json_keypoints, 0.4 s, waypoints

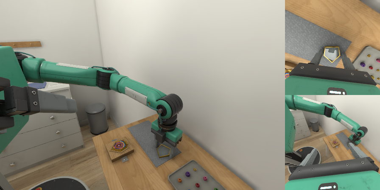R 361 -249 336, 29 76 -58, 95 -15 27, 110. L 663 -105 16, 0 0 -100, 52 -85 0, 64. Camera 484 -444 453, 22 87 -45, 97 -25 0
{"right": {"points": [326.8, -340.6, 405.8, 299.4, -239.0, 318.9, 423.0, -258.8, 354.0]}, "left": {"points": [662.9, -104.8, 136.5, 684.3, -140.5, 16.4, 640.8, -68.8, 16.6]}}

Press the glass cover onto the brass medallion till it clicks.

{"right": {"points": [326.9, -340.6, 405.7, 299.6, -239.1, 318.7, 423.1, -258.9, 354.0]}, "left": {"points": [661.3, -105.1, 136.2, 678.5, -132.6, 16.2, 644.9, -77.3, 16.2]}}
